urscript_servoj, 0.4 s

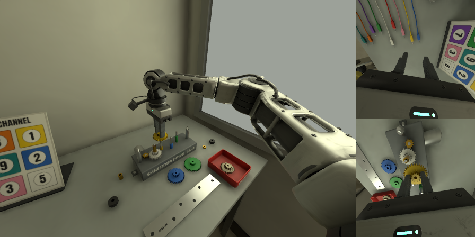R joints 102 30 -93 78 -81 95 -53, 518 -151 136, 0 0 -100, 98 20 0, 26. L joints 141 71 -126 106 -72 98 110, 382 366 183, 0 1 -100, 98 -21 0, 40. Torso joints 312. Base. Camera 122 -40 414, 79 -39 -47, -44 -90 0
servoj([1.7734, 0.5186, -1.6287, 1.3630, -1.4053, 1.6503, -0.9252]) # right
rq_move(195) # right
servoj([2.4526, 1.2359, -2.1991, 1.8568, -1.2642, 1.7131, 1.9159]) # left
rq_move(161) # left
set_torso([0.312])
set_base([0.000, 0.000, 0.0000])

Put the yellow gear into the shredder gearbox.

servoj([1.7272, 0.5243, -1.6489, 1.3820, -1.4361, 1.5992, -0.8616]) # right
rq_move(255) # right
